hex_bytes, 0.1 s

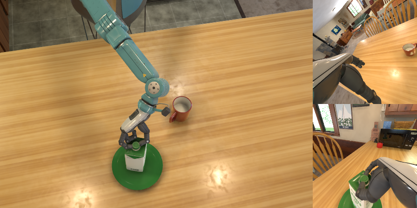R -17 1052 387, 16 78 -60, -97 0 -26, 12, tips 19 28 106, 20 65 108, 6 44 63. L 188 849 961, 0 100 0, -85 0 53, 96, tips 15 12 123, 21 -106 124, 4 -106 125. Camera 1246, 4 88 47, 100 -5 0

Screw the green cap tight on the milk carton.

800801800800800800FFF800800800800800800800800800800800800800800800000800800800800800800800800800
